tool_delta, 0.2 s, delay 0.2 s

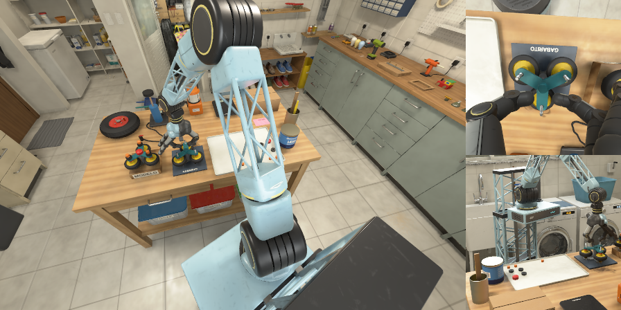R -260 705 665, -1 100 0, -97 0 -25, 31, tips 0 -28 158, 30 124 157, 0 26 160, -30 125 157. Camera 1711, 0 76 65, 100 0 0

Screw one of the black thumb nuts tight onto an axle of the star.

R500501483500500500501t500500500i500500500m500500500r500500500
